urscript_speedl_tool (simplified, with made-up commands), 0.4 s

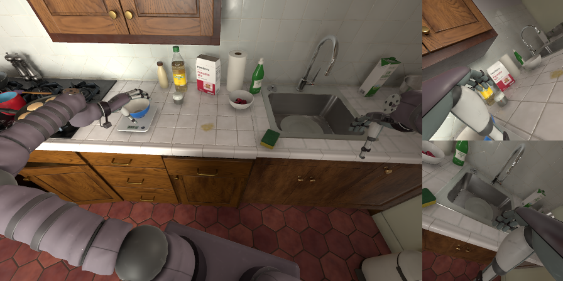R 524 455 397, 0 100 0, 29 0 96, 114, tips 15 -24 137, 21 109 141, 4 109 141, -13 110 136, -28 111 118. L -336 521 654, 44 77 47, -52 64 -56, 114, tips 15 26 137, 21 -109 141, 4 -109 140, -13 -110 136, -28 -110 119. Camera 644, 0 75 66, 100 0 0

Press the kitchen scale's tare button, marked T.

right: speedl(in_tool([-0.001, -0.001, 0.000, 0.00, 0.00, 0.00]), a=5)
right: rq_move(0)
right: set_thumb([0.000, 0.000, 0.000])
right: set_index([0.000, 0.000, 0.000])
right: set_middle([0.000, 0.000, 0.000])
right: set_ring([0.000, 0.000, 0.000])
right: set_little([0.000, 0.000, 0.000])
left: speedl(in_tool([0.026, 0.000, -0.097, 0.00, 0.00, 0.00]), a=5)
left: rq_move(0)
left: set_thumb([0.000, 0.000, 0.000])
left: set_index([0.000, 0.000, 0.000])
left: set_middle([0.000, 0.000, 0.000])
left: set_ring([0.000, 0.000, 0.000])
left: set_little([0.000, 0.000, 0.000])
